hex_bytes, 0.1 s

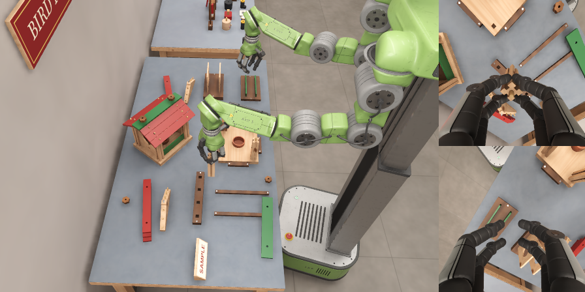R 150 1053 1308, 0 100 0, -81 0 -59, 22, tips 18 -19 147, 18 19 146, -18 19 146, -18 -19 147. L -17 1055 789, -1 100 -1, 69 0 -73, 0, tips 19 7 145, 18 -8 145, -18 -7 145, -18 6 145. Base. Camera 1254, 1 78 62, 100 -1 0

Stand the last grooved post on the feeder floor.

800800800800800800D37800800800800800800800800800800800800944759816800800800FFF800800800800800800800800800800800800800800800
